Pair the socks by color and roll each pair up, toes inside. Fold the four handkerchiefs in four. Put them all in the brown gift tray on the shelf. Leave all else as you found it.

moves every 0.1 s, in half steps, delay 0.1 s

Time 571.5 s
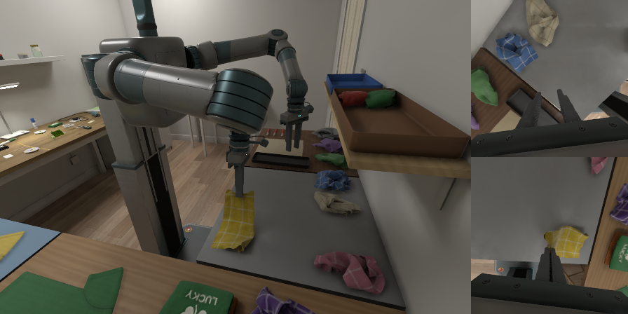C527 R497629418494598483471482406002e501526355 L561614481500600500416500446041e550504555

R511542541496500500500e530536558
R511542541494500502500e526542554
R511542539494500500500e522544553
R509544537494500500500e520542553
R509544535494500500500e518540553
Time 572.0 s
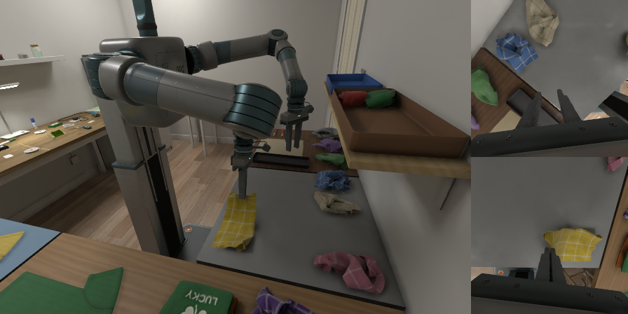C527 R500638427493597479471478407002e506535367 L561614481500600500416500446041e550504555

R509544535e516538553
R511542537496500500500
R511540539496500500500
R511532541
R511526541
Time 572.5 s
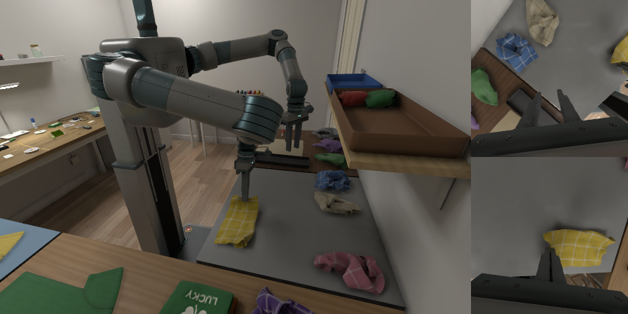C527 R503648436492596475471474408002e510543379 L561614481500600500416500446041e550504555

R508518533
R506512522
R503506510
hold
hold
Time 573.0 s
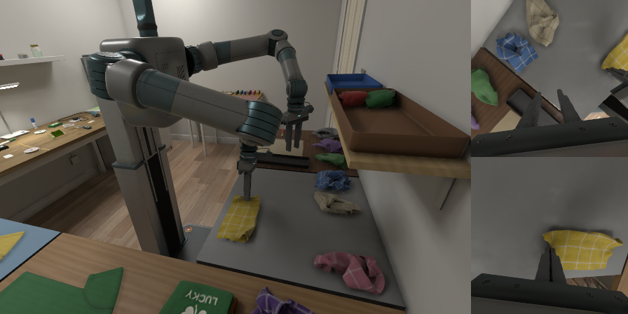C527 R505652442492596475471474408002e511546384 L561614481500600500416500446041e550504555

hold
hold
hold
R498498496
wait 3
R496498498
